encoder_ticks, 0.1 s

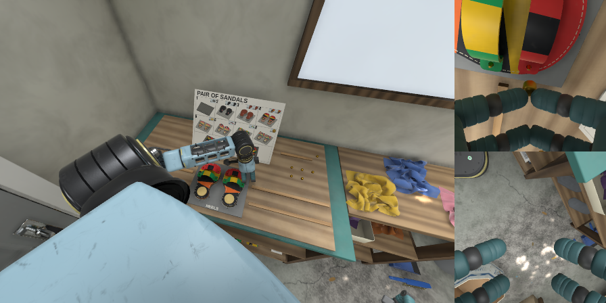R joints -15 73 -18 128 48 -69 46, 341 -313 961, 18 0 -98, 98 -1 18, 38, tips 19 -27 111, 19 27 111, -19 27 111, -19 -26 111. L joints 5 40 -24 106 41 -80 -109, 424 239 918, 15 -15 -98, 73 69 1, 1, tips 19 8 109, 19 -10 109, -19 -5 108, -19 5 107. Torso joints 872. Base. Head 46 53. Camera 103 53 1564, 42 43 -80, 71 -70 0
1876,2877,1844,3509,2590,1268,2572,38,19,-27,111,19,27,111,-19,27,111,-19,-26,111,2099,2499,1778,3256,2519,1136,813,1,19,8,109,19,-10,109,-19,-5,108,-19,5,107,872,0,0,2048,2567,2652

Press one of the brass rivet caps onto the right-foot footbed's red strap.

1876,2876,1843,3509,2589,1267,2572,38,19,-26,111,19,28,112,-19,27,111,-19,-26,111,2086,2506,1781,3257,2523,1145,808,0,19,2,104,19,0,101,-19,2,102,-19,-2,101,872,0,0,2048,2567,2652
